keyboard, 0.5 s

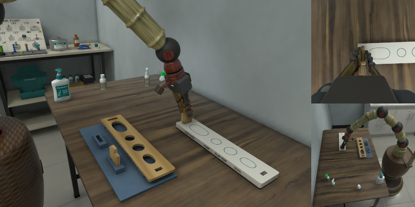R 137 394 788, 34 92 21, 53 0 -85, 9. Base. Camera 465, 1 41 91, 100 -2 0

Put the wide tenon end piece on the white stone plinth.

> f7 x9
